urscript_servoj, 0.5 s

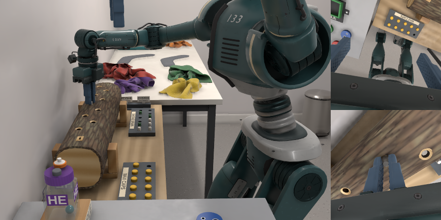R joints 66 52 -65 93 -104 96 -106, 493 -295 163, 1 0 -100, -60 -80 -1, 11. L joints 148 29 -121 89 -42 95 -132, 417 152 484, 0 0 -100, 0 -100 0, 110. Torso joints 423. Base. Camera 465 975 571, -17 -93 -34, -98 18 0
servoj([1.1575, 0.9055, -1.1405, 1.6275, -1.8233, 1.6691, -1.8417]) # right
rq_move(230) # right
servoj([2.5823, 0.5039, -2.1146, 1.5492, -0.7323, 1.6625, -2.3054]) # left
rq_move(0) # left
set_torso([0.423])
set_base([0.000, 0.000, 0.0000])

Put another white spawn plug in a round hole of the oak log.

servoj([1.1708, 0.9067, -1.1354, 1.6321, -1.8143, 1.6856, -1.8389]) # right
rq_move(196) # right
servoj([2.5827, 0.5045, -2.1147, 1.5501, -0.7324, 1.6624, -2.3052]) # left
set_base([0.000, 0.000, -0.0001])
